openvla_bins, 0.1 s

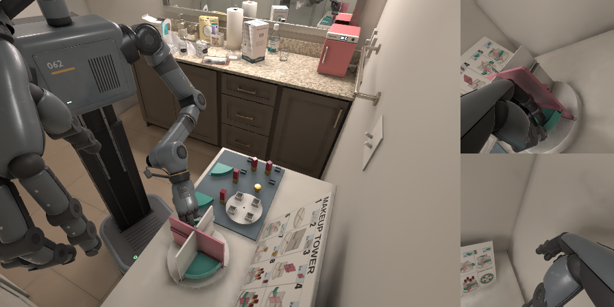R -147 35 239, 12 60 79, 24 76 -61, 96, tips 17 -13 122, 29 106 123, 6 107 125, -18 107 121. L -141 219 765, 4 80 60, -40 -53 75, 5, tips 16 -35 123, 24 -58 124, 6 -57 124, -14 -42 57. Camera 769, 3 -74 -68

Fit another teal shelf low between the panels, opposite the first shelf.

128 128 128 128 128 128 255 128 128 128 128 128 128 128 128 128 128 128 128 130 115 134 130 133 136 76 128 129 128 128 126 128 128 126 128 128 127 129
